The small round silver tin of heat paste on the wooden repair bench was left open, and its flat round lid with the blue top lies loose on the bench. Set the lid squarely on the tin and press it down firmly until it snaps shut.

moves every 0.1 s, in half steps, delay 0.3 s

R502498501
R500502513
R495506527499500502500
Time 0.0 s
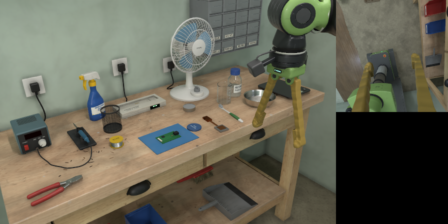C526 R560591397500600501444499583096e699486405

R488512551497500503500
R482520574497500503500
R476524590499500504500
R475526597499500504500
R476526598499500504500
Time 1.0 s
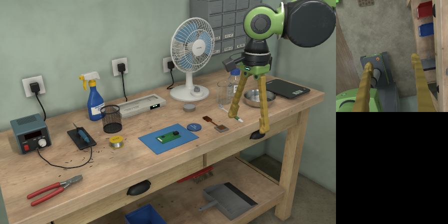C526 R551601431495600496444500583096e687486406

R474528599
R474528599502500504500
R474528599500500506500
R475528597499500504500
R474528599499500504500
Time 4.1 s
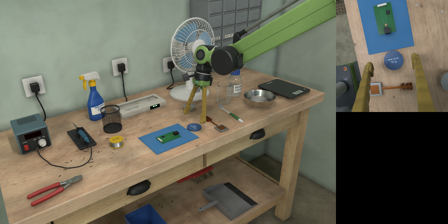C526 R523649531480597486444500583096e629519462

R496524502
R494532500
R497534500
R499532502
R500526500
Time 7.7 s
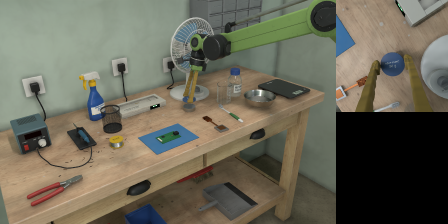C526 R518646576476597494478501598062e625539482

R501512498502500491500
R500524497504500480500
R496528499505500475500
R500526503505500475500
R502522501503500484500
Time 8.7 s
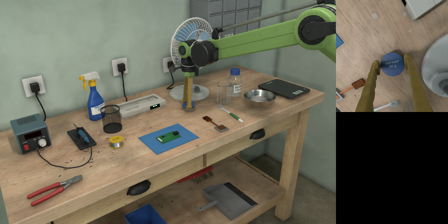C526 R517654576495600499479500598062e617548483

R509502502496500517500
R503502503496500520500
R504504501496500517500
R503504503497500513500
hold
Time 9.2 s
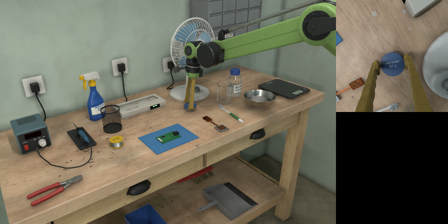C526 R519655577486599497479500598062e621545483

R502502501500500503500
hold
hold
R502506501
R502510501
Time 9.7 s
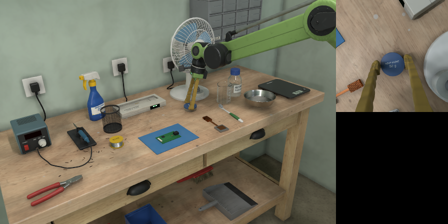C526 R520655577476597495479500598062e624542484

R502512501
R502514501
hold
hold
R502506501
R502498501
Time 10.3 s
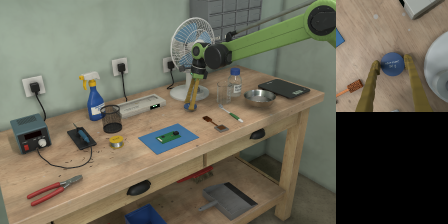C526 R520656577476597495479500598062e624542484

R502494501
R502490501
R502490501
hold
hold
hold
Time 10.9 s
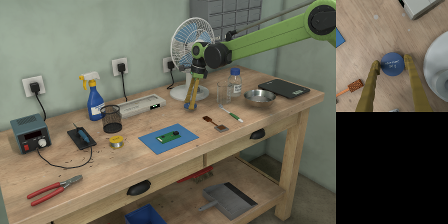C526 R520655577476597495479500598062e624542484

R502506501
R502510501
R502508501
R502502501500500500515
R502502501
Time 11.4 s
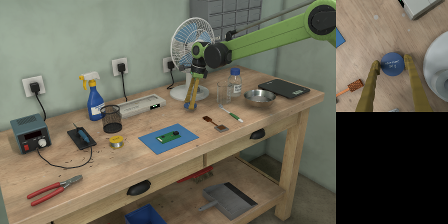C526 R520655577476597495479499598062e624542484

hold
hold
hold
hold
R502496501500500500520
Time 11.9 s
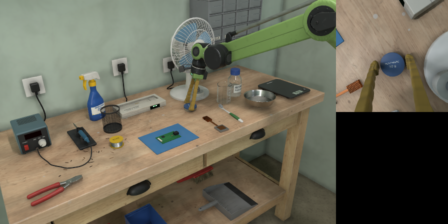C526 R519656577476597495479500598073e624542484

R502486501
R503470500
R503450497
R504434493
R505428488
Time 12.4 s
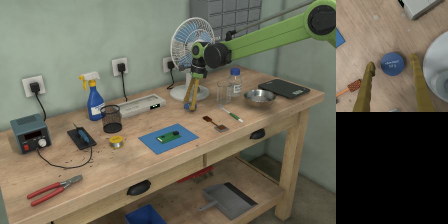C526 R519654577476597495479499598093e624542484

R506434487
R506446487
R505464491
R503482497
R503494500
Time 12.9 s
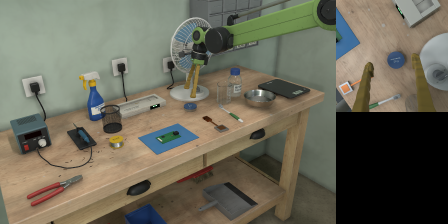C526 R520637574477597496479499598096e627534479

hold
hold
hold
hold
hold
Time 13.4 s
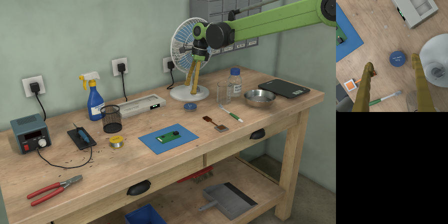C526 R521633573476597496479499598096e629531477

hold
hold
hold
hold
hold
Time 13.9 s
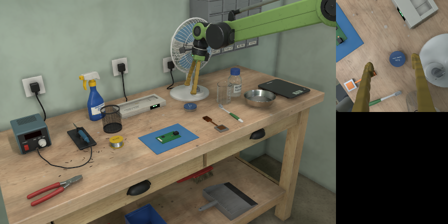C526 R521633573476597496479499598096e629531477

done
